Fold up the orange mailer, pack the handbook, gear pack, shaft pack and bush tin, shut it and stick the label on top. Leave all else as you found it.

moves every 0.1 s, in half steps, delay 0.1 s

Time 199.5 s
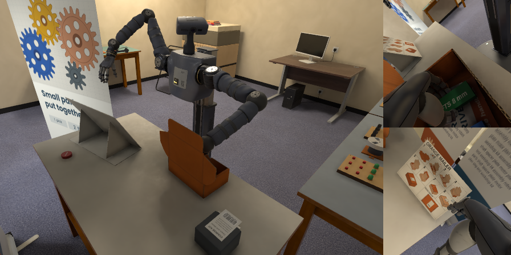C528 R368612610500600500472500404096t515488623i521606624m504606626r488607621l472601604e423522677 L500680473500600500566500425035t515480624i520430625m504430625r488430621l473435609e573596488

R530510503491496501500e506524545 Lt500501500i500498500m500498500r500498500l500498500
R540514504488496504500e511534556 Lt500502500i500497500m500497500r500497500l500497500
R544516503488494504500e513538559 Lt500503500i500496500m500496500r500495500l500495500
R544516503488494504500 L500498500t500507500i500492500m500491500r500491500l500488500
R534512503490494503500 L500486500t500510500i500489500m500488500r500488500l500484500
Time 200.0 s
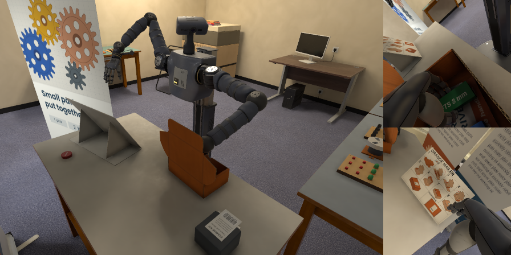C528 R376615610498600492476491403096t515488623i521606624m504606626r488607621l472601604e425529689 L500680473500600500566500425041t515483624i521427625m503427625r488427621l473432609e573596488

R523508501493496500500 L500470500t500506500r500491500
R510504500 L500448500
R503502500 L500428500m501499500l500496500
L498416504500496500500
L495414514499492498500
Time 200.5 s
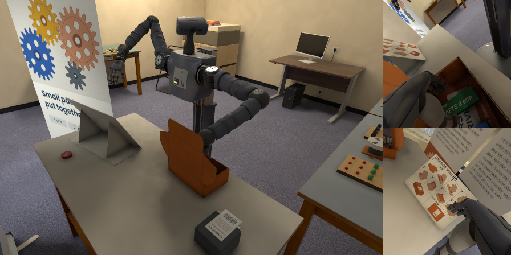C528 R381617610497599486479486403096t515488623i521606624m504606626r488607621l472601604e427534695 L501670473500600500566500425060t515491624i521416625m504415625r488416621l473415609e576594490

L489416533499486498500
L483418549499478498500
L476422559499470496500
L469426559499464496500
L463430551498462497500
